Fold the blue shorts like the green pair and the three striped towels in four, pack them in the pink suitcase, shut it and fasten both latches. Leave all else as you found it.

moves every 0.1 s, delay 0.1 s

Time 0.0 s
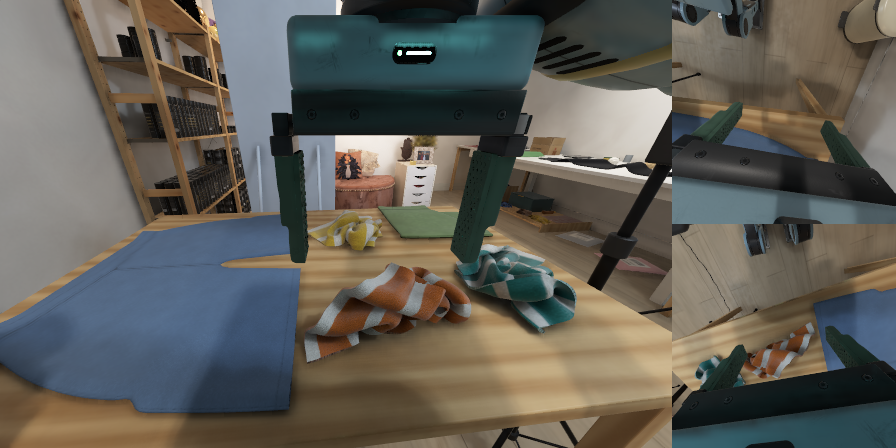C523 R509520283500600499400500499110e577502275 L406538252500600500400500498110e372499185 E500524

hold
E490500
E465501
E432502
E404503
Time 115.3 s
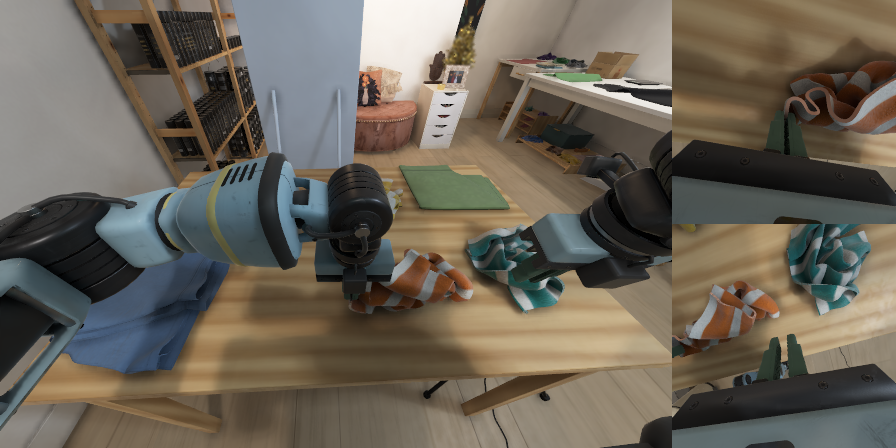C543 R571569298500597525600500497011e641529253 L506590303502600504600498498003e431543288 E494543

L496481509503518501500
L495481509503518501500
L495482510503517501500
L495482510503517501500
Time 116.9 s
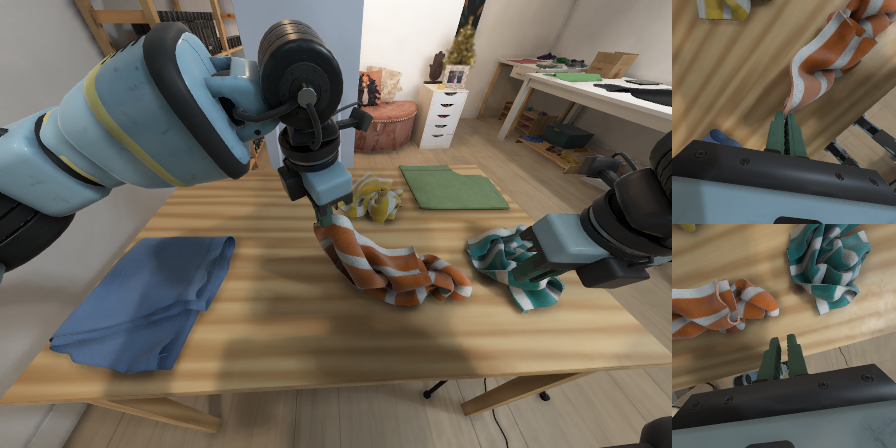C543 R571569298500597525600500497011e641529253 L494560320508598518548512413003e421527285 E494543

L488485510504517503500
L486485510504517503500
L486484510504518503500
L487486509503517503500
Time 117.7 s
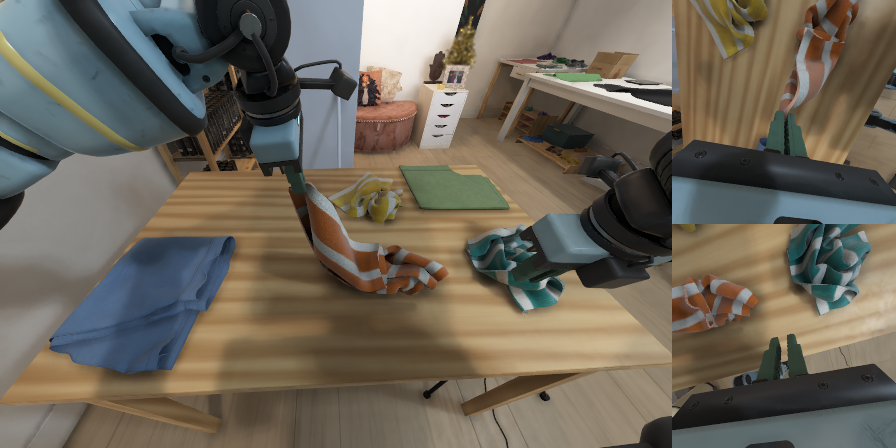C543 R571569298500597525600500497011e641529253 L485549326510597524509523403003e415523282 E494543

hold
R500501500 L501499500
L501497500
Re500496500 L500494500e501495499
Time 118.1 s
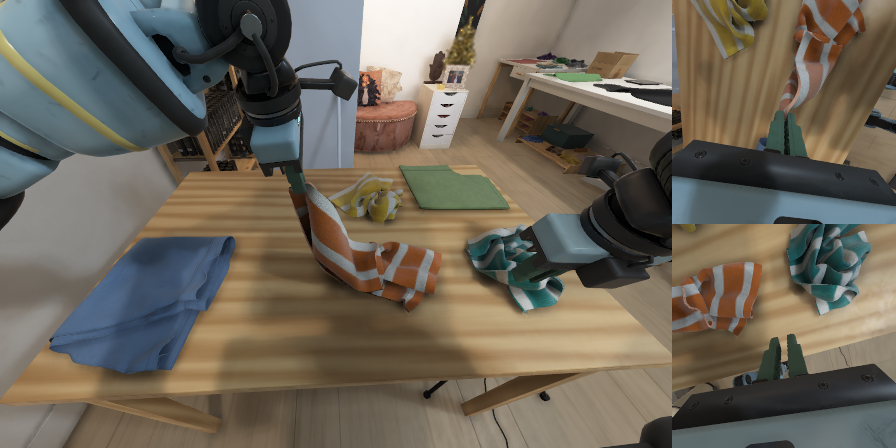C543 R571569298500597525600500497011e641529253 L485549326509597524509523403003e415522282 E494543

L500492500e501491499
Re500491499 L500489500e501491498
Re500491499 L500489500e501491498
R500500500e500489498 L500485500e501487498
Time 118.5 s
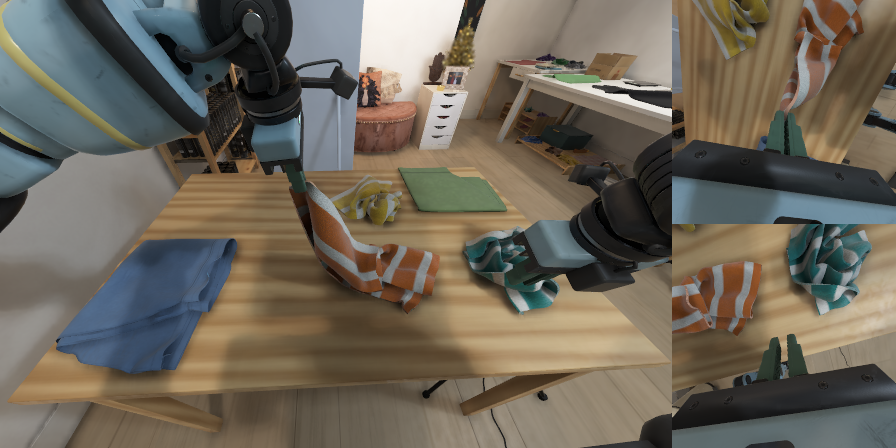C543 R571572299500597525600500497011e641530253 L485549327509597524509523403003e415523283 E494543

Re500488498 L500483500e501485498
Re500487499 L500481500501501500500e501483498
Re500486499 L500480500e501481497
Re500485499 L500480500e501480497
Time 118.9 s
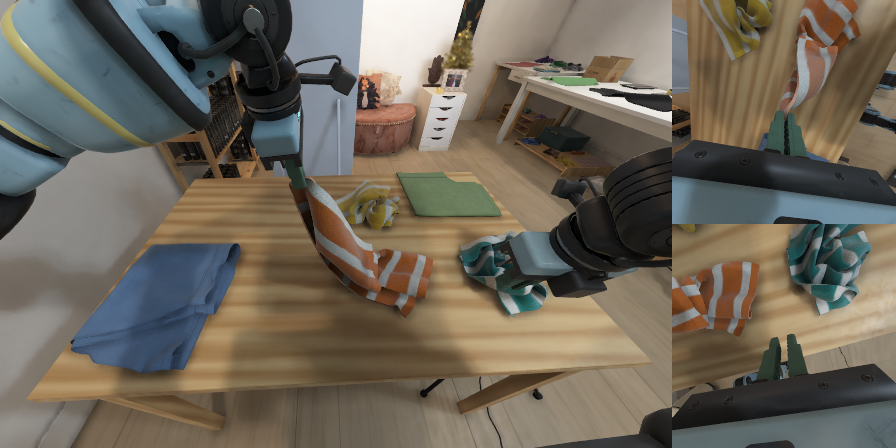C543 R571579301501597526600500497011e641532255 L484548329510596525509524403003e416524284 E494543

Re500483499 L500478500e503479496
Re499483499 L501477499e502477496
R499500499e499485500 L500477499e502478496
Re499486500 L500476500e502478497
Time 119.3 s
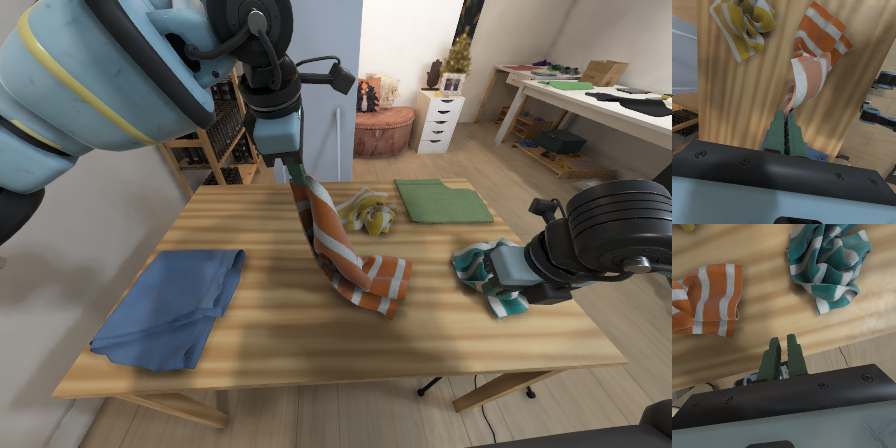C543 R571589304501597526600500497011e641534257 L484548332510596525508524403003e416524285 E494543

Re499484500 L500477500e503478496
Re499484500 L500480500e503480495
Re499486500 L500484500e502482495
Re498483500 L500482500e502480495
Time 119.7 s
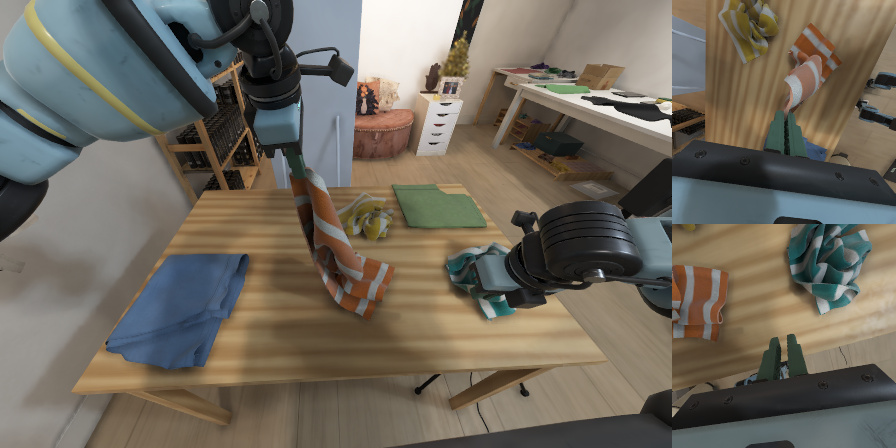C543 R570598308501597526600500497011e640536260 L484547335510596525508524403003e417522287 E494543

R500499500e497481500 L500481500e502478494
Re497481500 L500484500e502480493
R500499500e496478500 L500485500e502479492
Re496481501 L500488500e502482492
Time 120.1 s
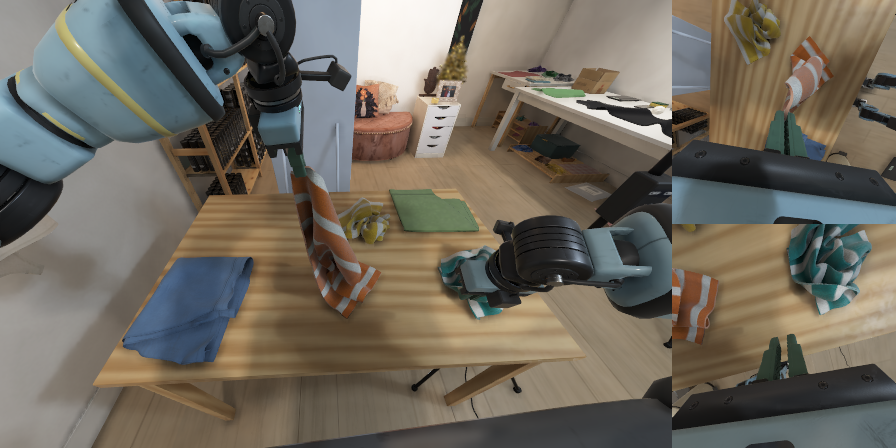C543 R570608312501597526600500497011e638539265 L483550340510596525508524403003e417525289 E494543

R500500499e497486500 L500491500e503487494
Re498491500 L500493500e503491496
R500498500 L500494500500500500500e502492497
R500499500 L500498501
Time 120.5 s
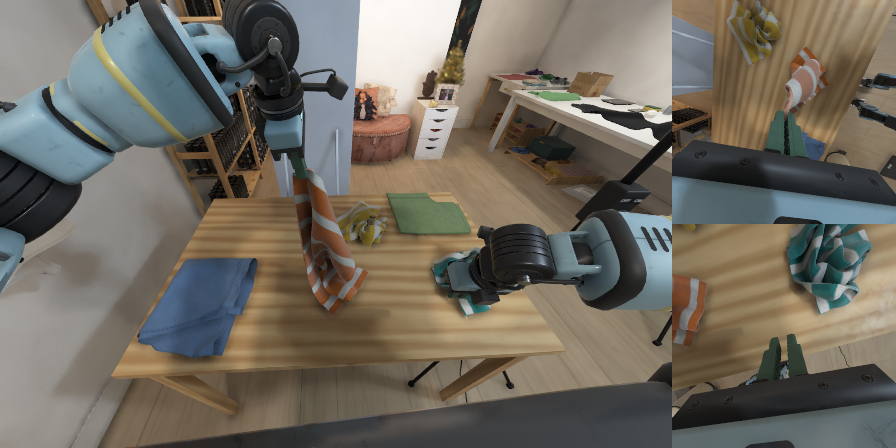C543 R569616318501597526600500497011e635541272 L483554346510596525508524403003e418526292 E494543

L500499501
hold
hold
hold
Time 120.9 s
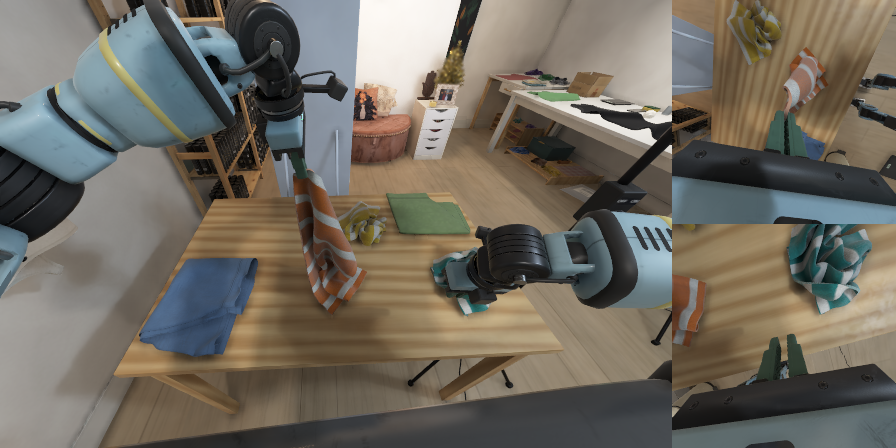C543 R569616318501597526600500497011e635541272 L483554347510597524509524403003e418526292 E494543

hold
hold
E501497
E505484
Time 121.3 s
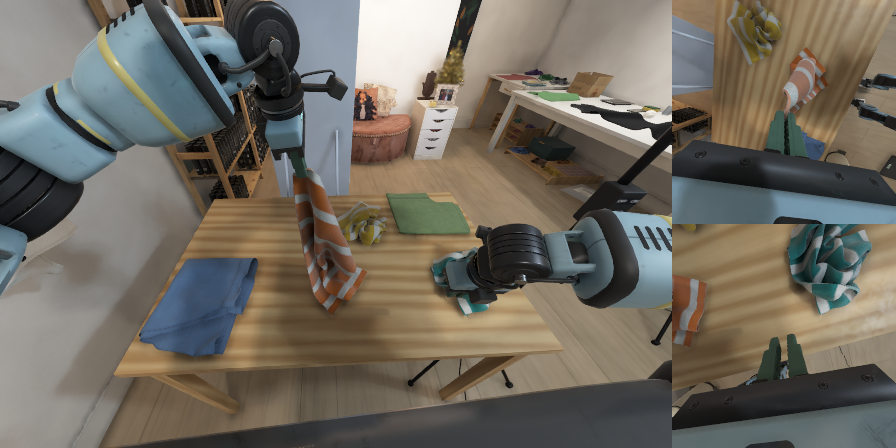C543 R569616319501597526600500497011e635541272 L482554347510596524509524403003e418526292 E494543

E510468
E512463
E509473
hold
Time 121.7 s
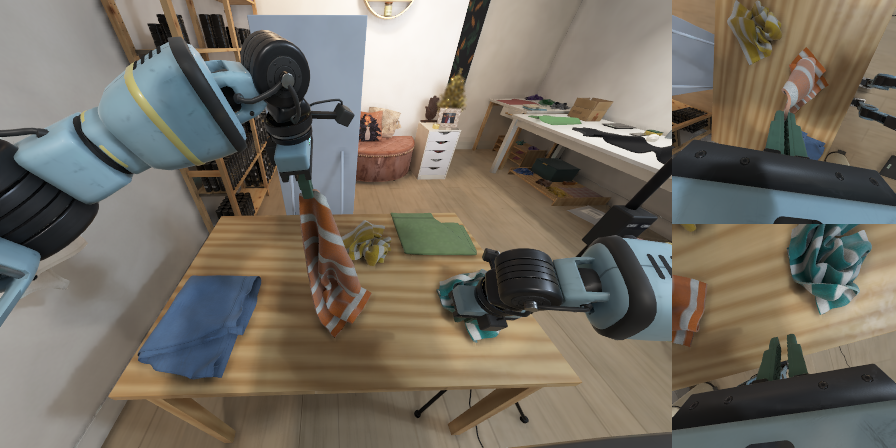C536 R572619315502597526600500493011e637543265 L487557346511596524505524403003e420529294 E496536

hold
hold
hold
hold
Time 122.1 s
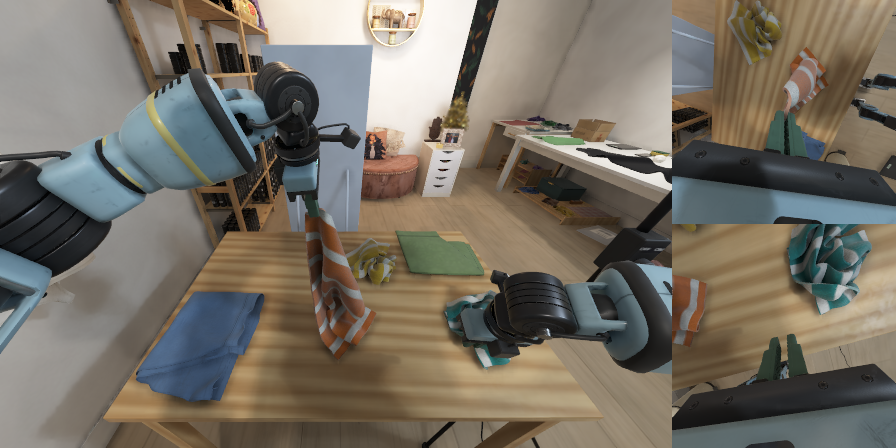C534 R573619313502597526600500492011e637544264 L488557346511596524504524403003e421530295 E497535

hold
hold
hold
hold
hold
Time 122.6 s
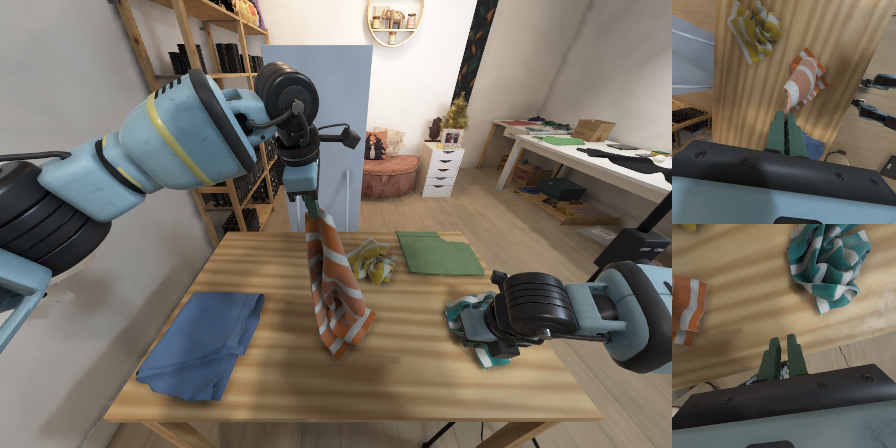C534 R573619313502597526600500492011e637544264 L488557346511596524504524403003e421530295 E497534

hold
hold
hold
R495498506504494503539
R489496513508488506500
